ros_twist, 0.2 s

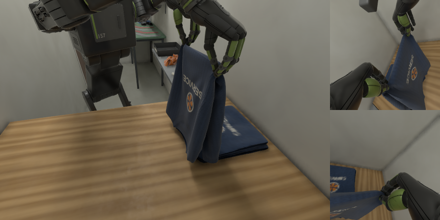R 700 -23 396, 4 2 -100, 88 47 5, 0, tips 19 42 123, 23 57 127, 8 49 127, -12 47 121, -28 50 109. L 496 82 397, 5 3 -100, -92 -38 -5, 0, tips 14 -47 124, 16 -62 127, 4 -59 126, -12 -48 120, -28 -53 109. Base. Camera 876 -352 547, -58 53 -62, 67 74 2

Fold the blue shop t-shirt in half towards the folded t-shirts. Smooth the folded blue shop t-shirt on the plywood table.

right_twist: {linear: {x: -0.002, y: -0.039, z: 0.049}, angular: {x: 0.00, y: 0.00, z: 0.00}}
right_gripper: {position: 0.000}
right_thumb: {thumb_x: 0.000, thumb_y: 0.000, thumb_z: 0.000}
right_index: {index_x: 0.000, index_y: 0.000, index_z: 0.000}
right_middle: {middle_x: 0.000, middle_y: 0.000, middle_z: 0.000}
right_ring: {ring_x: 0.000, ring_y: 0.000, ring_z: 0.000}
right_little: {little_x: 0.000, little_y: 0.000, little_z: 0.000}
left_twist: {linear: {x: -0.001, y: -0.037, z: 0.047}, angular: {x: 0.00, y: 0.00, z: 0.00}}
left_gripper: {position: 0.000}
left_thumb: {thumb_x: 0.000, thumb_y: 0.000, thumb_z: 0.000}
left_index: {index_x: 0.000, index_y: 0.000, index_z: 0.000}
left_middle: {middle_x: 0.000, middle_y: 0.000, middle_z: 0.000}
left_ring: {ring_x: 0.000, ring_y: 0.000, ring_z: 0.000}
left_little: {little_x: 0.000, little_y: 0.000, little_z: 0.000}
cmd_vel: {linear: {x: 0.000, y: 0.000}, angular: {z: 0.00}}
